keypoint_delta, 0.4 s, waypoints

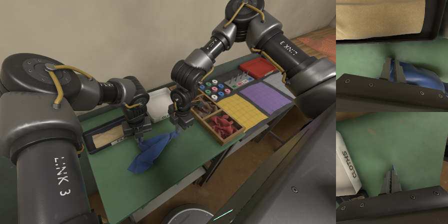R 72 553 402, 0 100 0, 59 0 -81, 2. L -102 591 369, 0 100 1, 94 0 33, 9. Base. Camera 615, 3 74 67, 100 -5 0

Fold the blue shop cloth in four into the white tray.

R493480497494500500507500500 L498465492497501497506501499
